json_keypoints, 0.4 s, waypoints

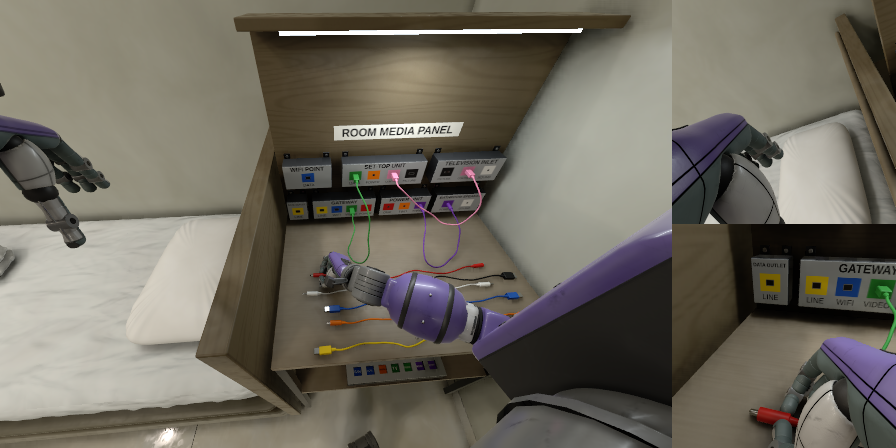R 463 -154 796, 28 47 -84, 89 -45 5, 0, tips 19 35 106, 19 55 108, 6 44 67, -10 41 60. L 468 153 1187, 0 0 -100, -100 0 0, 96, tips 15 12 123, 21 -106 124, 4 -106 125, -13 -107 122. Base. Head -27 46. Camera 130 -36 1376, 62 -31 -72, -45 -89 0
{"right": {"points": [428.7, -209.7, 896.8, 453.9, -149.3, 795.7, 471.8, -158.4, 796.7], "thumb": [19.1, 34.5, 105.7], "index": [19.1, 55.5, 107.8], "middle": [6.2, 43.8, 67.4], "ring": [-9.9, 40.6, 59.7]}, "left": {"points": [467.5, 152.9, 1307.2, 409.7, 152.6, 1187.1, 525.7, 152.6, 1187.3], "thumb": [15.1, 12.0, 123.1], "index": [21.1, -105.7, 124.2], "middle": [4.0, -106.2, 125.3], "ring": [-12.5, -106.9, 121.5]}, "base": [0.0, 0.0, 0.000], "head": [-0.467, 0.799]}

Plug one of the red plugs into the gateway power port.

{"right": {"points": [424.7, -208.7, 909.5, 449.8, -148.6, 808.2, 467.6, -157.6, 809.3], "thumb": [20.6, 56.1, 92.2], "index": [23.5, 35.0, 92.3], "middle": [6.2, 43.7, 64.5], "ring": [-9.9, 42.1, 56.2]}, "left": {"points": [468.0, 152.8, 1307.4, 410.2, 152.5, 1187.3, 526.2, 152.5, 1187.4]}, "base": [0.2, -0.1, 0.000]}
